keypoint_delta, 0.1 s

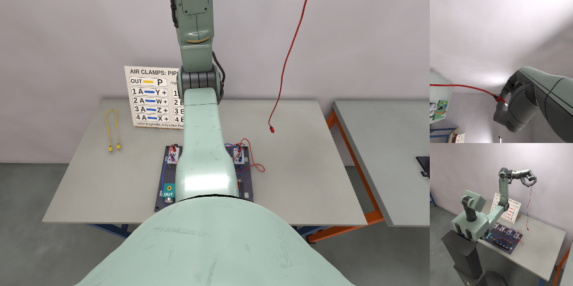R 213 22 436, 90 35 -28, 41 -38 83, 1, tips 23 41 129, 25 68 131, 8 55 76, -14 52 67. Base. Head 0 56. Camera 811, 0 83 56, 100 0 0

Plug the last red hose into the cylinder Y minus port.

R550519486502499504498502497t501504499i500495497m500500499r500500500 B500500500
